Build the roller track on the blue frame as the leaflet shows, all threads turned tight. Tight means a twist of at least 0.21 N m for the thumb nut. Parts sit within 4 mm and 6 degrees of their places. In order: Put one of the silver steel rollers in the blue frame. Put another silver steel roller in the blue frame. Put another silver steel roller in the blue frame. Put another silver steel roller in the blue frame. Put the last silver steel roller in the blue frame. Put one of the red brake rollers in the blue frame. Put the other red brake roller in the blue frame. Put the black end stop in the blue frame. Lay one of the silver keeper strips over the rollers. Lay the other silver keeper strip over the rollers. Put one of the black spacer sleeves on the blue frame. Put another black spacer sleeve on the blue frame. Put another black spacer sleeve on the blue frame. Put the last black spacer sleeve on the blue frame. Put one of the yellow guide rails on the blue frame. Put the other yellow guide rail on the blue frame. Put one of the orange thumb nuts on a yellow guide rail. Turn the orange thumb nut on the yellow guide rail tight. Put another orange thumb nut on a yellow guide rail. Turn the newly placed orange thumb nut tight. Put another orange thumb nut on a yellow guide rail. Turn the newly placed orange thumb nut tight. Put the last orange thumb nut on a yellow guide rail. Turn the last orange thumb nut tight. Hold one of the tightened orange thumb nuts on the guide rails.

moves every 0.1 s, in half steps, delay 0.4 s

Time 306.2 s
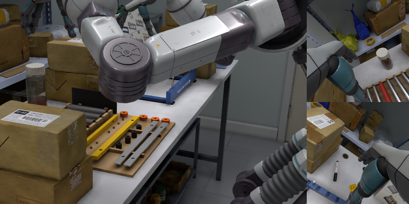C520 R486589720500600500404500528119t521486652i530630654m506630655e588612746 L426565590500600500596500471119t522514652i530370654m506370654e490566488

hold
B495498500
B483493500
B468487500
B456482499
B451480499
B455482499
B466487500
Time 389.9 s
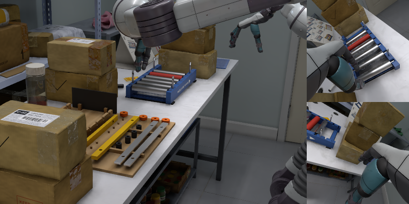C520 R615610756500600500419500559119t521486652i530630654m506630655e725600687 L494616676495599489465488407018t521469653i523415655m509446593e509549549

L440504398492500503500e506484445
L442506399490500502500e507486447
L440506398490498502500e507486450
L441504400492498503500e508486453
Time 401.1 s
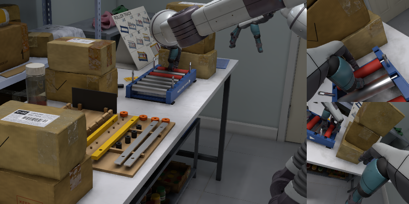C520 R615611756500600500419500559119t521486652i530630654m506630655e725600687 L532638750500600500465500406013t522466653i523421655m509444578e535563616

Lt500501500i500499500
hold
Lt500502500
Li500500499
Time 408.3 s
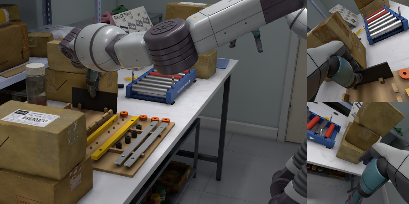C520 R615610756500600500419500559119t521486652i530630654m506630655e725600687 L453630637503599511489511401000t522450651i525430653m509446584e517560522

L501464498
L504464496
L513460493
L529458483
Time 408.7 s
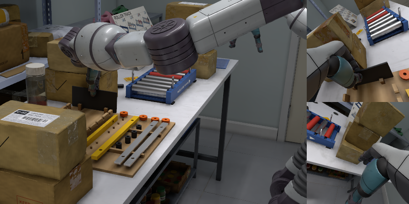C520 R615610756500600500419500559119t521486652i530630654m506630655e725600687 L453628637503599511489511401000t522450651i525431653m509445580e517559522

L556454470e514474433
L581452460e523472415
L593450453e528472409
L598450458e532474415
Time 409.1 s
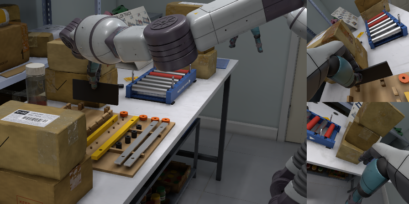C520 R615610756500600500419500559119t521486652i530630654m506630655e725600687 L454621636502599511489511401000t522450651i525430653m509445579e517556519

L600452475e528474431
L599454503499502497500e517478457
L591466542e497490496
L573478577e477500536
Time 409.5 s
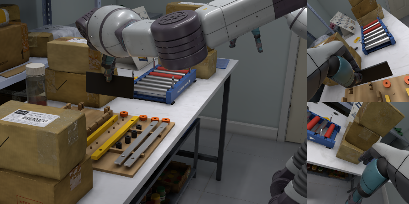C520 R615610756500600500419500559119t521486652i530630654m506630655e725600687 L473610627502599511490511401000t522450651i525430653m509445579e522550499

L554488601e466508566
L540496612e462512584
L534500614
L532500613500502500500
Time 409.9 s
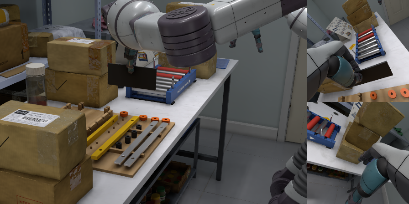C520 R615610756500600500419500559119t521486652i530630654m506630655e725600687 L490603631502599511489511401000t522450651i525430653m509445579e524547494

L534498614
L534500614499500502500e473508601
L534500614e477504603
L532498613e481504603
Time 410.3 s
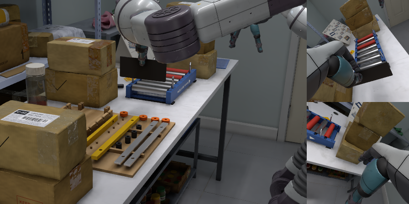C520 R615610756500600500419500559119t521486652i530630654m506630655e725600687 L499602656503599510488510401000t522450651i525430653m509445579e515550514

L535500612e488508604
L538502611e491506605
L538498611
L540500610499502502500
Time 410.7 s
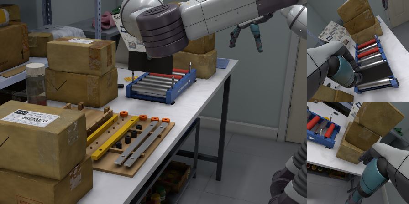C520 R615610756500600500419500559119t521486652i530630654m506630655e725600687 L506602679503600509488509401000t522450651i525430653m509445579e511551536

L540500610
L540500610e510498608
L540500610e515496607
L540498610e520494607
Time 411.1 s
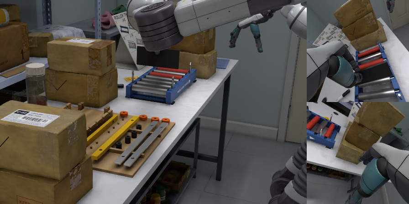C520 R615610756500600500419500559119t521486652i530630654m506630655e725600687 L514602702503600508488509401000t522450651i525430653m509445579e510552558

L540500610e528496608
L540500610e532494608
L540500610e530470609
L539510605e532466606
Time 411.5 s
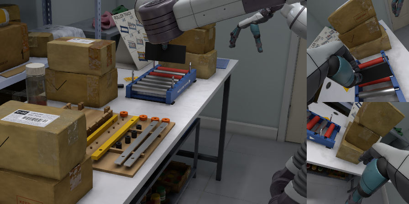C520 R615610756500600500419500559119t521486652i530630654m506630655e725600687 L521602721503600508487508401000t522450651i525430653m509445579e512552575

L533532595e541488595
L528558577
L517564551
L509550527
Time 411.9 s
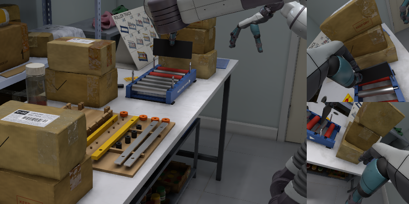C520 R615610756500600500419500559119t521486652i530630654m506630655e725600687 L531602746503600508487508401000t522450651i525430653m509445579e519547603

L502526510
hold
L498500499
hold
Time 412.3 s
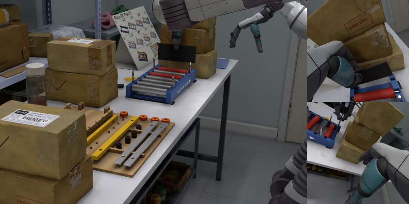C520 R615611757500600500419500559119t521486652i530630654m506630655e725600687 L535613758503600508487508401000t522450651i525430653m509445579e528551615

hold
L497512496503504499500
L495522493504506497500
L496526491504506497500
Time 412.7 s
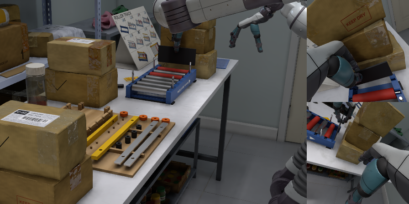C520 R615610756500600500419500559119t521486652i530630654m506630655e725600687 L535614759502600508487509401000t522450651i525430653m509445579e529552615

L497516496503504499500
L501516498
L500516500500502500500
L500520500
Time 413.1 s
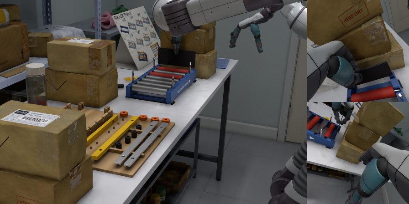C520 R615611756500600500419500559119t521486652i530630654m506630655e725600687 L535617758504599510485510402000t522450651i525430653m509445579e529554614

L500524500
L500530500e504508504
L500532500
L500526500
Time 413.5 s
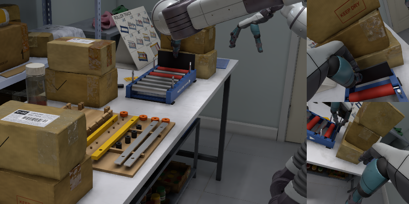C520 R615610756500600500419500559119t521486652i530630654m506630655e725600687 L535621758504599511483511402000t522450651i525430653m509445579e530557614

L500520500
L500510500
hold
hold
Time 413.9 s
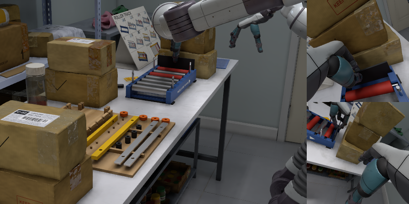C520 R615610756500600500419500559119t521486652i530630654m506630655e725600687 L535627758504599510483511402000t522450651i525430653m509445579e531559615

hold
L499500502
hold
hold
L500502500
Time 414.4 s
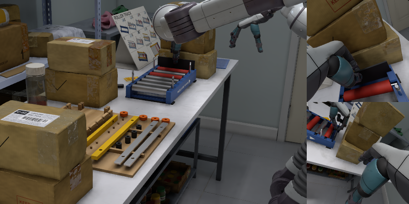C520 R615610756500600500419500559119t521486652i530630654m506630655e725600687 L535628758504599511483511402000t522449651i525430653m509445579e532560615

L500500500
hold
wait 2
Lt502493498i501507498
Lt500498499i500502499
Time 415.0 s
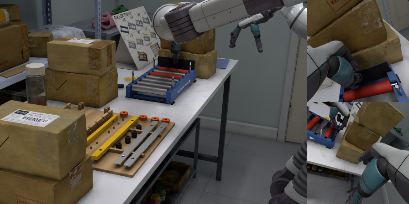C520 R615610756500600500419500559119t521486652i530630654m506630655e725600687 L535628758504599511483511402000t522450651i525430653m509445579e532560615

Lt500501500i500499500
hold
Lt500501500i500499500
Li500499500
Lt500503500i499497500
Lt500511501i499492501m500502504
Lt500512501i499491501m500500505
Li499493501m500503507
Lt500505501m500500508
hold
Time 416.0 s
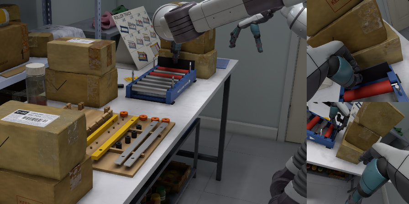C520 R615610756500600500419500559119t521486652i530630654m506630655e725600687 L535628758504599511483511402000t522453652i524427653m509445579e532560615

L500496500m500498505
L499482497m500500503
L497464492500498500500m500500503
L494440472500494500500
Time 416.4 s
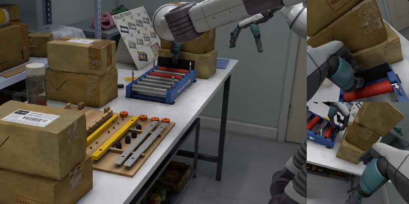C520 R615610756500600500419500559119t521486652i530630654m506630655e725600687 L535628758504599511483511402011t521464653i523419654m509447588e532560615

L492432449498490499500
L487446419498486499500e441472414
L485474396498484499500e442486394
L481494383498482499500e451502381
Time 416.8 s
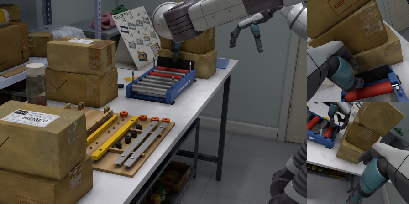C520 R615610757500600500419500559119t521486652i530630654m506630655e725600687 L535624757504599511483511402012t521465653i523419654m509446592e530558614

L484504382499480497500e464512381
L483506384499478497500e472514383
L484508382496476498500
L484508382496474498500
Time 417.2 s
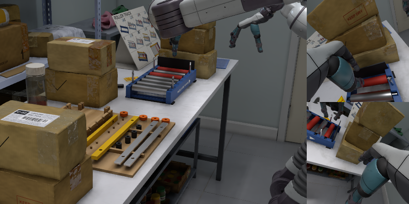C520 R615610756500600500419500559119t521486652i530630654m506630655e725600687 L532614743502599511492511401012t522465653i523419654m509446593e519553598

L483506384496474498500
L484508382496474498500e500516390
L483506384496472498500e504512390
L483508384496472498500e511512391
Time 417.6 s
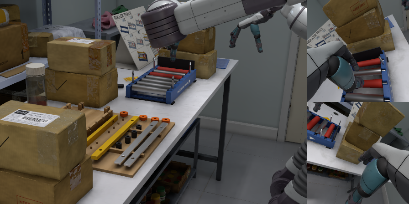C520 R615611756500600500419500559119t521486652i530630654m506630655e725600687 L528615719502599511508510401012t522465653i523419654m509446593e513557573

L483508384496472500500e516514394
L483508384496472500500e520512394
L483506384497470501500e524508395
L481506383498470499500e528504396
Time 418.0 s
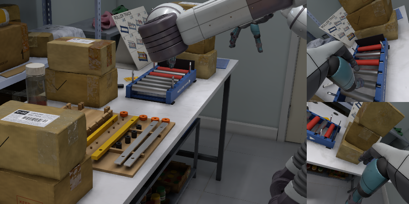C520 R615610756500600500419500559119t521486652i530630654m506630655e725600687 L524615692500600510529509405012t522465653i523419654m509446593e514561544

L483508384496470498500e531500399
L483508384496470498500e535498401
L483504384496470500500e537492405
L483508384496470500500e542490405
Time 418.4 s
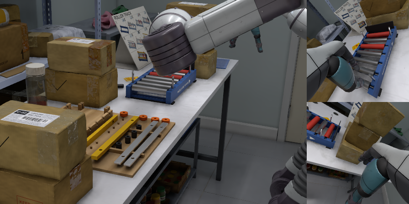C520 R615610756500600500419500559119t521486652i530630654m506630655e725600687 L521616672499600509546508411012t521465653i523419654m509446593e517563528

L483506384496470500500e543484407
L483508384496472498500e545480406
L480506384498472499500e548476410
L480504384497472501500e552470412
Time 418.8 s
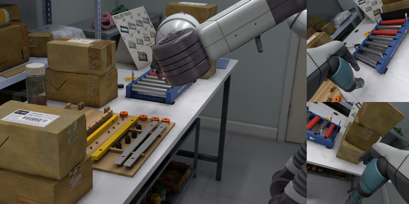C520 R615610756500600500419500559119t521486652i530630654m506630655e725600687 L517617645498600507566507425012t521465653i523419654m509446593e526562502

L483506384497472501500e552466414
L483504384497474501500e555462418
L485506385496476498500e556458421
L482504385498476499500e560452425
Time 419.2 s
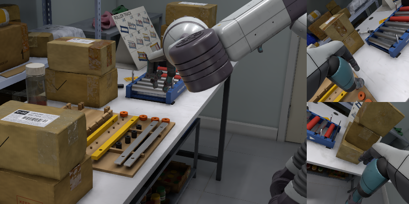C520 R615610756500600500419500559119t521486652i530630654m506630655e725600687 L513619621497600505579506440012t522465653i523419654m509446593e537557483

L482506385498476499500e560448430
L482508385498478499500e561446432
L483516388498480499500e559448440
L484538400498482499500e549460456
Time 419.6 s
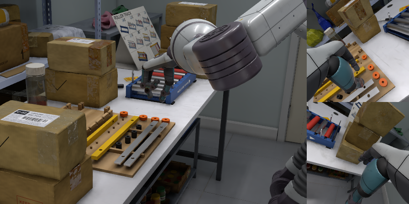C520 R615610756500600500419500559119t521486652i530630654m506630655e725600687 L509620597496600503589505455012t522465653i523419654m509446593e548548466

L487558419497484501500e536482473
L493564452
L497556479
L498532495
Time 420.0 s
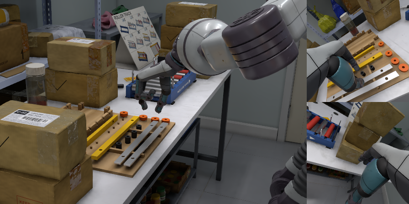C520 R615611756500600500419500559119t521486652i530630654m506630655e725601687 L506622577497600502594504467012t522465653i523419654m509446593e558540456

hold
hold
L502500501
hold
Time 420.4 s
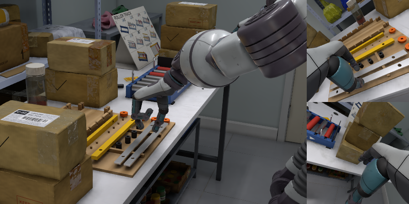C520 R615610756500600500419500559119t521486652i530630654m506630655e725600687 L504633565496600501596504474012t522465653i523419654m509446593e563539452

hold
L504510497501498498500
L510528494
L513536493
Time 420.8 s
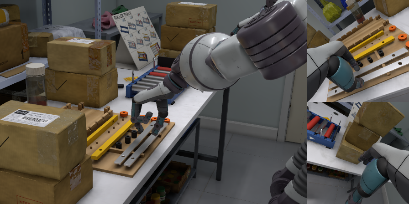C520 R615610756500600500419500559119t521486652i530630654m506630655e725600687 L504635565496600501596504474012t522465653i523419654m509446593e563540453

L507532495500498500500
L504520496
L508508497
L513500497
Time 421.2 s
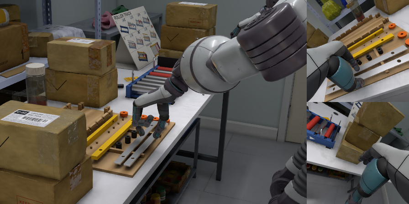C520 R615610756500600500419500559119t521486652i530630654m506630655e725600687 L505639564497600501597503475012t522465653i523419654m509446593e563541453

L513500496i500500501
L513500496
L513500496
L511502496
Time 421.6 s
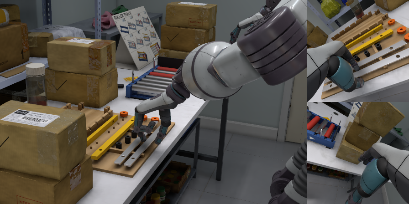C520 R615610756500600500419500559119t521486652i530630654m506630655e725600687 L507641564497600502597503476012t522465653i523418654m509446593e564542453

Li500501500
L497502501
L489504504i500502499
L487510503
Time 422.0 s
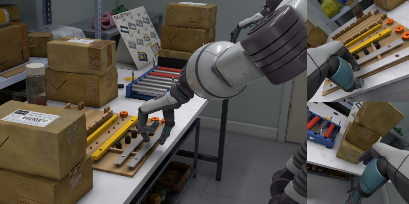C520 R615610756500600500419500559119t521486652i530630654m506630655e725600687 L509641563497600501597504476013t522465653i523418655m509446593e565541452

L492518503
L497516501
hold
Li500499500
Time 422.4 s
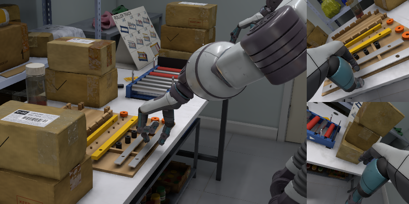C520 R615610756500600500419500559119t521486652i530630654m506630655e725600687 L508642563497600501597503476012t521465653i523419655m509446593e565542452

hold
Lt500499500
Lt500496500i500503501
Lt500494500
Li500504500
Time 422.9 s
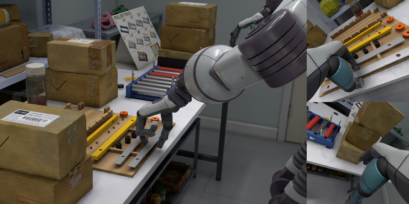C520 R615610756500600500419500559119t521486652i530630654m506630655e725600687 L508644563497600501597503476012t521465653i523419654m509446593e564543453

Lt500495500i501507500
Lt500499499i501503499
Lt500496499i501506499m500500499
Lt500492497i501508497m500500496
Lt501489497i501510497
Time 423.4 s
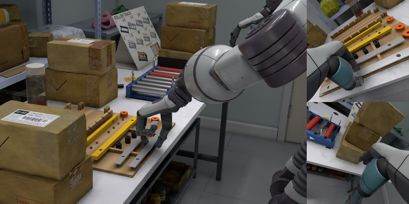C520 R615610756500600500419500559119t521486652i530630654m506630655e725600687 L508644563497600501597503476006t522460654i523421655m509446593e564543453

L500492500t501490497m500500496
L500480500m500500496
L500466500m500500496
L500460500m500500496
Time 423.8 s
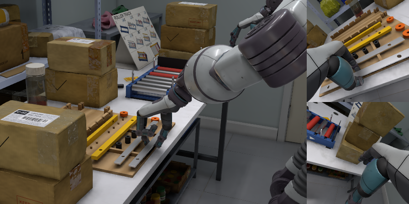C520 R615610756500600500419500559119t521486652i530630654m506630655e725600687 L508644563497600501597503476005t521460653i524424655m509446591e564543453

L500446500
L502428501t501490498m500500496
L498412513e497464492
L498402530m500500496e483472503
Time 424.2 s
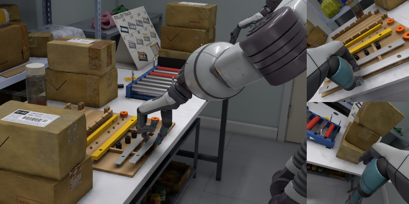C520 R615610756500600500419500559119t521486652i530630654m506630655e725600687 L508640563497600502597503476004t521459653i524424655m509446586e565541452

L496418561
L494446591m500499498
L490476612
L491490619
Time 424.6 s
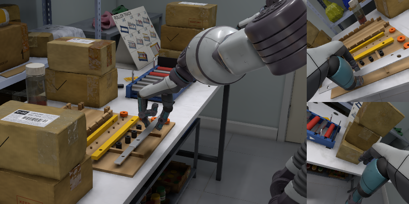C520 R615610756500600500419500559119t521486652i530630654m506630655e725600687 L508624565497600502597504476004t521459653i524424655m509446582e565534450

L490496621e415574601
L493498620e419566607
L494498618499502502500e426560610
L492498617e433556614
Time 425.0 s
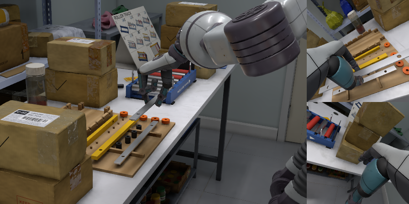C520 R615610756500600500419500559119t521486652i530630654m506630655e725600687 L507615580497600502597503476005t521459653i524424655m509445579e554542459

L491496619e438548617
L491496619e446542620
L492496617e453536620
L492498617e459530620
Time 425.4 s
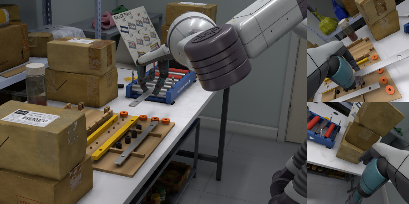C520 R615610756500600500419500559119t521486652i530630654m506630655e725600687 L505614607497600501597503475005t521459653i524424655m509445579e535559486

L492496617e463526621
L494496618e468520621
L494498618e475516620
L491496619e480510618
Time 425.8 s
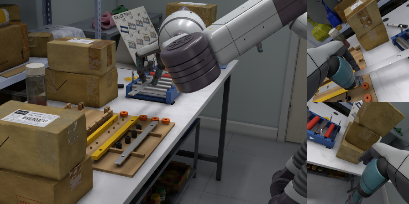C520 R615610756500600500419500559119t521486652i530630654m506630655e725600687 L503613631497600501597503475005t521459653i524424655m509445579e525566510

L492496617e486508616
L492498617e491506614
L492496617e494500614
L492496617e498496614
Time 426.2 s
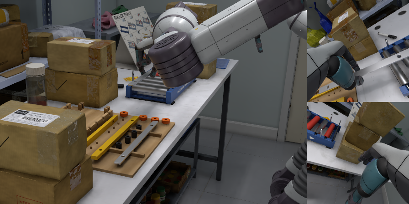C520 R615610756500600500419500559119t521486652i530630654m506630655e725600687 L502613655497600501597503475005t521459653i524424655m509445579e519569535

L492496617t502490497m500499499e504494612
L489496618e508490612
L489496618e514486610
L492500617502502501500e521486609
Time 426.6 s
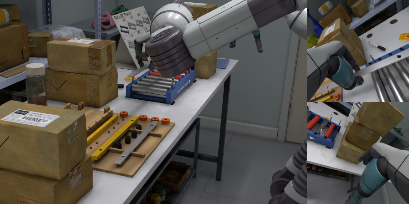C520 R615610756500600500419500559119t521486652i530630654m506630655e725600687 L501612679497600500597503475005t521459653i524424655m509445579e518570560

L492506608e524486602
L493518597e524484590
L493532571e512476564
L495538540e500472536
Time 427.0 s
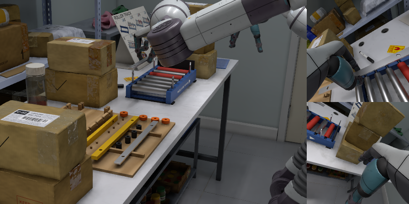C520 R615610756500600500419500559119t521486652i530630654m506630655e725600687 L499612701497600500597503475005t522459653i524424655m509444578e519568577

L495530513e494478512
L497518501e496492500
hold
hold
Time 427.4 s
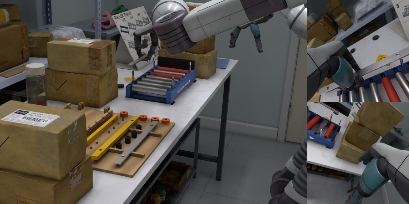C520 R615611757500600500419500559119t521486652i530630654m506630655e725600687 L498616722497600500597503474005t522459653i524424655m509444578e524562598

hold
L499508493502502501500
L499516488503502499500
L499520488503502499500
